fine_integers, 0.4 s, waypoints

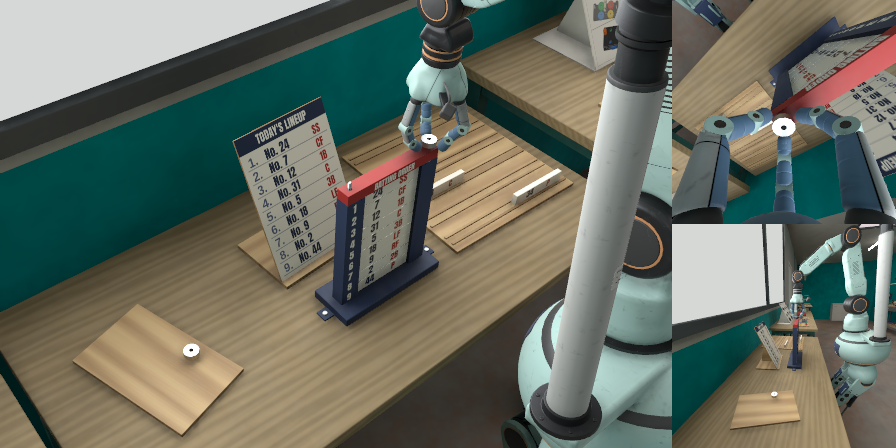R 352 42 291, 0 1 -100, 90 43 0, 32, tips 0 -24 147, 21 12 146, -21 12 147. Base. Camera -317 796 1036, 55 -47 -69, -62 -78 3
35207,4239,29141,-16781,-26509,-61,3242,0,-2401,14654,2117,1211,14647,-2075,1249,14686,0,0,0

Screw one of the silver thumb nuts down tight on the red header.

35194,4217,29149,-3559,-31167,-68,3242,0,-2403,14659,2107,1261,14681,-2060,1249,14690,-5,2,0
